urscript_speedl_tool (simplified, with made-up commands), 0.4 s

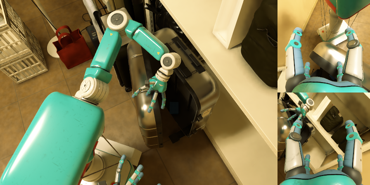R -81 783 97, 62 7 78, 78 5 -62, 126, tips 0 -73 123, 72 0 123, 0 72 123, -72 0 123. L -61 954 424, -49 69 -53, -87 -45 22, 126, tips 0 72 123, 73 0 123, 0 -73 123, -70 0 124. Camera 1724, -10 89 44, 99 11 0

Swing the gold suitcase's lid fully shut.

right: speedl(in_tool([0.000, 0.000, 0.000, 0.00, 0.00, 0.00]), a=5)
right: rq_move(0)
right: set_thumb([0.000, 0.000, 0.000])
right: set_index([0.000, 0.000, 0.000])
right: set_middle([0.000, 0.000, 0.000])
right: set_ring([0.000, 0.000, 0.000])
left: speedl(in_tool([0.001, -0.132, -0.069, 0.13, -0.17, -0.03]), a=5)
left: rq_move(0)
left: set_thumb([0.000, 0.000, 0.000])
left: set_index([0.000, 0.000, 0.000])
left: set_middle([0.000, 0.000, 0.000])
left: set_ring([-0.004, 0.000, -0.001])
